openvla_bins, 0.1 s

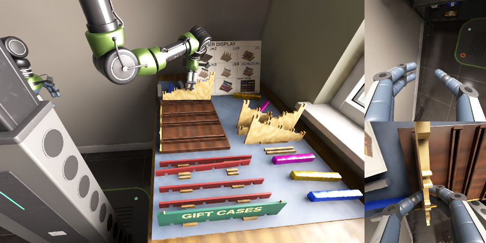R 33 -172 826, -11 85 52, 11 53 -84, 2, tips 0 -9 144, 12 10 146, -12 10 146. L -591 -102 763, 6 42 90, 10 90 -43, 36, tips 0 27 146, 12 -26 147, -12 -26 147. Base. Camera 523, 1 -77 -64

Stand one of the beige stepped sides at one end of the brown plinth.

127 130 129 128 128 128 0 128 128 128 128 128 128 128 128 128 128 128 128 128 128 128 73 128 128 128 128 128 128 128 128 128 128 128 128
